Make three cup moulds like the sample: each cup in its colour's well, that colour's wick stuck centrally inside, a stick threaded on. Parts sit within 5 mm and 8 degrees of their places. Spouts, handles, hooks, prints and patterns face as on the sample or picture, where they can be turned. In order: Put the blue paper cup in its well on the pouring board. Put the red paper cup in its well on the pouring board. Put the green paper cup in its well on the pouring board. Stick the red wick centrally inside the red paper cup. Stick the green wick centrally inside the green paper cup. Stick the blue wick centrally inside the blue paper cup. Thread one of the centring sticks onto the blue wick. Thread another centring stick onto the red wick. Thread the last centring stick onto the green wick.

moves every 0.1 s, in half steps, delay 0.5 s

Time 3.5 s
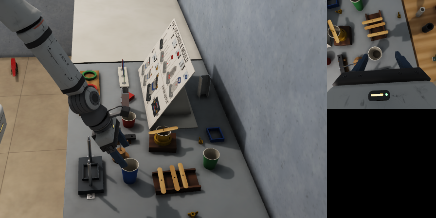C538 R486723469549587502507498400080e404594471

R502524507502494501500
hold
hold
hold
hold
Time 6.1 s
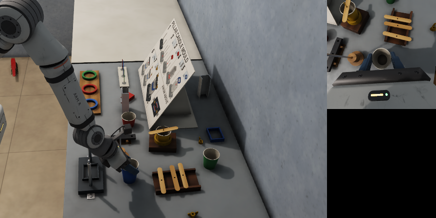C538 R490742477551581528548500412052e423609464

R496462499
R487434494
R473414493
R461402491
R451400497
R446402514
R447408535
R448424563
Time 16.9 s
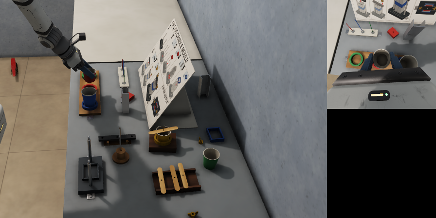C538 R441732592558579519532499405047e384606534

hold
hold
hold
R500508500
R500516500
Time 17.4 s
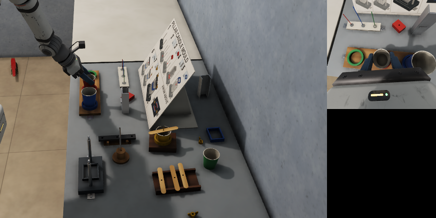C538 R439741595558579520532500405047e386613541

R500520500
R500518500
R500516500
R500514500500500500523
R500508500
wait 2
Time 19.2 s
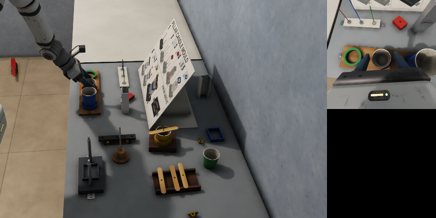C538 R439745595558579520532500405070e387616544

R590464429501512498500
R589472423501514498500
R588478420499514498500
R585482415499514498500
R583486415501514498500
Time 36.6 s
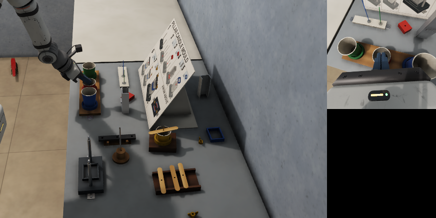C538 R437744594557576531548500412001e387614541

R500496500
R500492500
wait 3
R500504500
R500506500500500500513
R500506500
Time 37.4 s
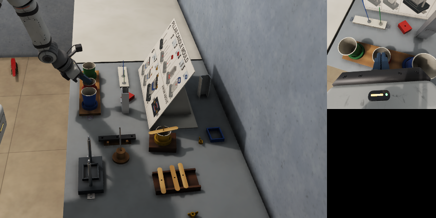C538 R437743594557576531548500412001e387613541

hold
hold
hold
hold
hold
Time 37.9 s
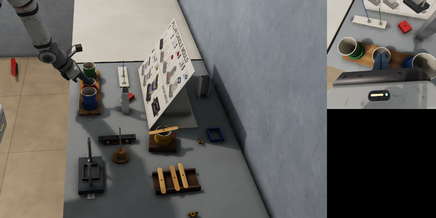C538 R437743594557576531548500412001e387614541

hold
R498488499
R500474500500500500510
R509456505
R525450513
R552456529
R576468539
R591478545
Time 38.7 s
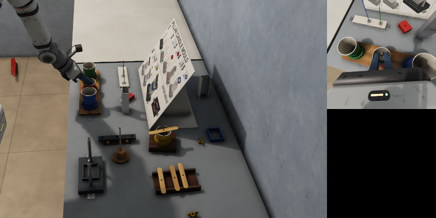C538 R437743594557576531548500412014e387613541

R591484545
R584498541
R573512536
R551522526
R531522517
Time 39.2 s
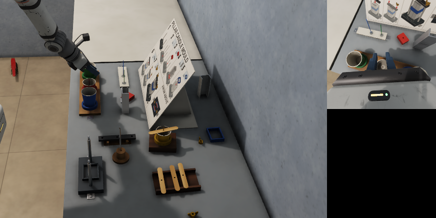C538 R447733600557576531548500412024e388610536

R512512508
hold
hold
hold
R505510503
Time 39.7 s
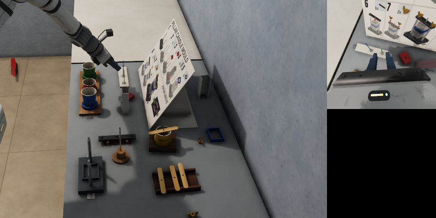C538 R466734609556577530548500412024e398619539

R512522508
R516528509
R516526509500500500490
R513520506
R509518505
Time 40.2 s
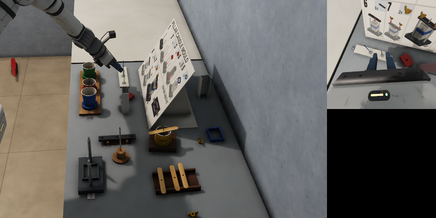C538 R468735610557576531548500412024e399621540

R505510503
R502504501
hold
R500500500500500500486
R500500500
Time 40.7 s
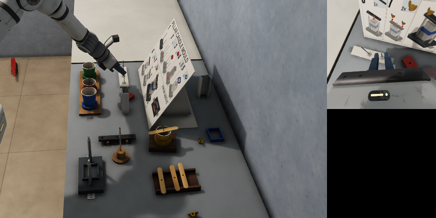C538 R471741612557577531548500412014e402627543

hold
hold
hold
hold
R498484499
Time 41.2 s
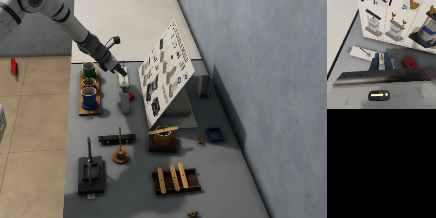C538 R472743613557576531548500412011e403628543

R494468500
R472452505500502500500
R447444513500504500500
R423438518500508500500
R409438521500514500500
R403444523500516500500
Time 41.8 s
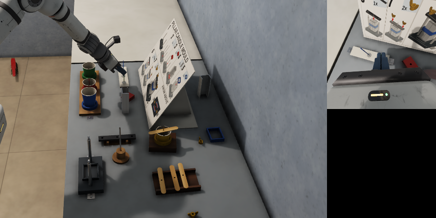C538 R472741613557576531548500412001e403627543

R400454525500516500500
R400472518499514502500
R406492512499512502500
R434514507
R464526505500504500500
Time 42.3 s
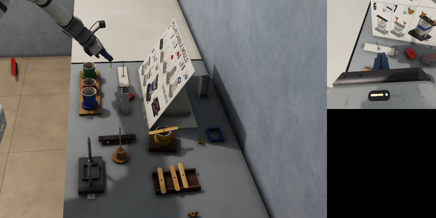C538 R455726616559576527541500409001e391617541

R487522501
R496508501500500500500
hold
hold
R502512501
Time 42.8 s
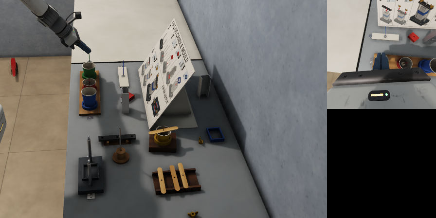C538 R434723620561576521532500405001e377612544

R502526501
R502544501
R501554502
R502552501
R502542501
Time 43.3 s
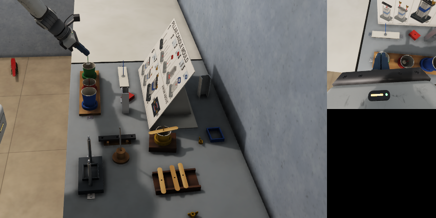C538 R433725620561576521532500405001e377614545

R500528500
R500518500
R500510500
R500510500
hold
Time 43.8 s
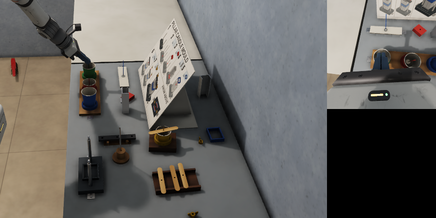C538 R433736620561576521532500405001e379620550

hold
hold
R500504500
R500506500
R500508500
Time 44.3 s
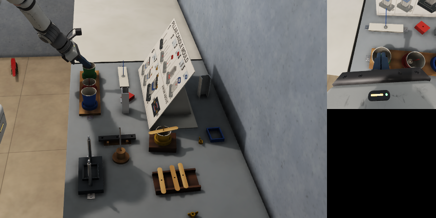C538 R433740620561576521532500405001e379623552

R500512500
R500514500
R500500500
hold
hold
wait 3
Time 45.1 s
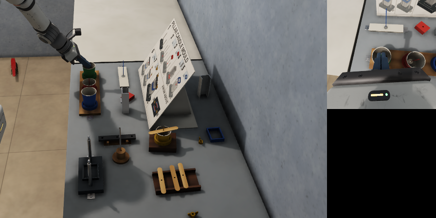C538 R433740620562576521532500405001e379623552

hold
hold
R500496500
R500494500
R500494500
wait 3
R500502500
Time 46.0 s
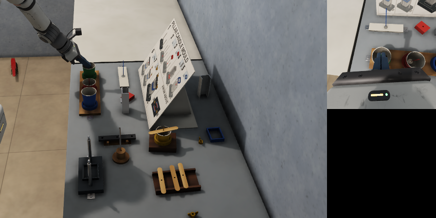C538 R433740620561576521532500405001e379623552

R500506500500500500513
hold
hold
hold
hold
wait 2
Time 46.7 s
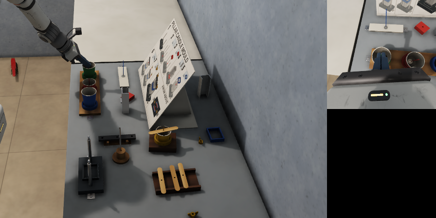C538 R433740620561576521532500405001e379623552

hold
R498488499
R498474499500500500510
R508458500
R527452501
R558456507
R582466510
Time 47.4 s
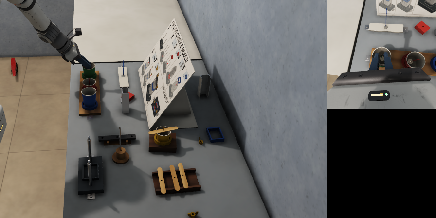C538 R433740620561576521532500405014e379623552

R596478512
R599484510
R591498510
R578512509
R554522506
